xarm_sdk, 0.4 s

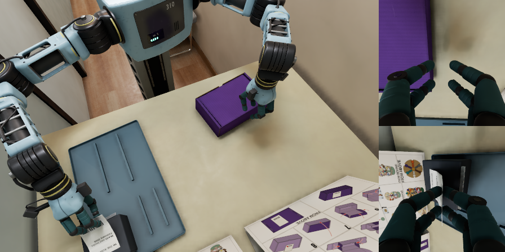R 536 -531 140, 56 -10 -82, -81 15 -57, 0, tips 19 -6 131, 19 6 130, -19 6 130, -19 -7 131. L 551 61 154, 2 0 -100, 100 -9 2, 22, tips 19 19 131, 19 -19 131, -19 -19 131, -19 19 131. Base. Camera 716 -313 706, -40 26 -88, 60 80 -3
right.set_servo_cartesian([535.9, -531.2, 139.7, -145.1, 0.4, -100.5])
right.set_gripper_position(0)
right.move_thumb(18.9, -6.1, 130.5)
right.move_index(18.6, 6.4, 130.4)
right.move_middle(-18.6, 5.9, 130.2)
right.move_ring(-18.6, -6.8, 130.7)
left.set_servo_cartesian([550.8, 61.4, 154.2, 178.6, 0.1, 84.8])
left.set_gripper_position(169)
left.move_thumb(18.6, 19.4, 130.8)
left.move_index(18.6, -19.1, 131.2)
left.move_middle(-18.6, -19.0, 130.8)
left.move_ring(-18.6, 18.7, 130.9)
base.move(0.0, 0.0, 0.0)

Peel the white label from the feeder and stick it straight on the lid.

right.set_servo_cartesian([556.9, -528.8, 191.2, -145.0, 0.3, -100.6])
right.move_thumb(18.9, -0.9, 128.6)
right.move_index(18.6, -0.3, 127.5)
right.move_middle(-18.6, -0.6, 127.4)
right.move_ring(-18.6, -0.4, 128.1)
left.set_servo_cartesian([550.8, 61.3, 154.2, 178.6, 0.2, 84.8])
left.set_gripper_position(171)
left.move_thumb(18.6, 19.3, 130.9)
left.move_index(18.6, -18.7, 130.6)
left.move_middle(-18.6, -18.7, 130.6)
left.move_ring(-18.6, 19.0, 130.8)
